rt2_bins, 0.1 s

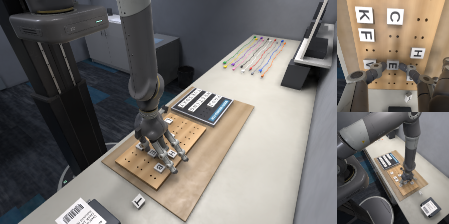R 483 -95 829, 0 0 -100, 99 -17 0, 31, tips 0 -28 176, 30 124 157, 0 26 179, -30 119 162. Camera 755 -492 1373, -36 71 -60, 90 44 -2

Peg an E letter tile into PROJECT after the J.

0 129 128 128 128 128 128 231 128 130 128 128 126 130 128 126 127 128 124 131
